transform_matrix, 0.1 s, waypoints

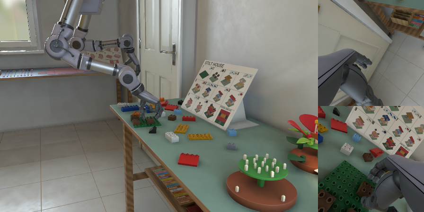R 297 -335 39, 0 1 -100, 99 16 0, 42, tips 15 18 124, 23 75 125, 5 75 125, -11 41 63, -27 39 56. L 218 358 152, -47 26 -85, -88 -3 48, 96, tips 15 12 123, 26 -105 124, 5 -106 125, -16 -106 122, -39 -101 104. Base. Camera 176 -1581 428, 12 96 -26, 99 -13 0
right matrix: -0.160 0.987 -0.001 0.297 0.987 0.160 0.015 -0.335 0.015 0.001 -1.000 0.039; gripper: 0.042; thumb: 0.015 0.018 0.124; index: 0.023 0.075 0.125; middle: 0.005 0.075 0.125; ring: -0.011 0.041 0.063; little: -0.027 0.039 0.056
left matrix: -0.101 -0.879 -0.466 0.218 -0.966 -0.025 0.257 0.358 -0.238 0.476 -0.847 0.152; gripper: 0.096; thumb: 0.015 0.012 0.123; index: 0.026 -0.105 0.124; middle: 0.005 -0.106 0.125; ring: -0.016 -0.106 0.122; little: -0.039 -0.101 0.104
base: 0.000 0.000 0.000

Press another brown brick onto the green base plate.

right matrix: -0.159 0.987 -0.004 0.312 0.987 0.159 0.008 -0.332 0.008 -0.003 -1.000 0.057; gripper: 0.044; thumb: 0.015 0.017 0.125; index: 0.023 0.077 0.125; middle: 0.005 0.076 0.125; ring: -0.012 0.040 0.065; little: -0.027 0.038 0.059
left matrix: -0.101 -0.879 -0.466 0.219 -0.966 -0.025 0.257 0.358 -0.237 0.477 -0.847 0.152; little: -0.040 -0.102 0.103
